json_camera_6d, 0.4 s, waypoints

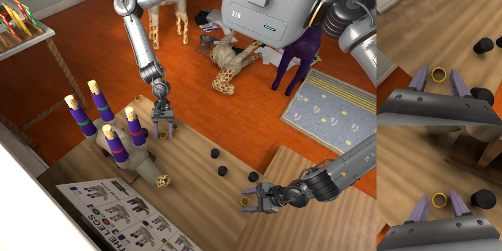R -112 42 956, 0 93 36, -100 2 -5, 53. L 220 290 802, -60 38 71, 14 -82 56, 53. Base. Camera 838, 3 -56 -83
{"right": {"position": [-0.112, 0.042, 0.956], "rotation": [0.051, 0.358, -0.932, -0.999, 0.017, -0.048], "gripper": 0.053}, "left": {"position": [0.220, 0.290, 0.802], "rotation": [-0.788, -0.432, -0.439, 0.141, -0.820, 0.555], "gripper": 0.053}, "base": [0.000, 0.000, 0.000]}

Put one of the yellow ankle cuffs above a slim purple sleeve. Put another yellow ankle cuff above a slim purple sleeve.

{"right": {"position": [-0.113, 0.042, 0.956], "rotation": [0.054, 0.358, -0.932, -0.999, 0.019, -0.050], "gripper": 0.031}, "left": {"position": [0.220, 0.290, 0.801], "rotation": [-0.787, -0.432, -0.439, 0.140, -0.820, 0.556], "gripper": 0.031}, "base": [0.000, 0.000, 0.000]}
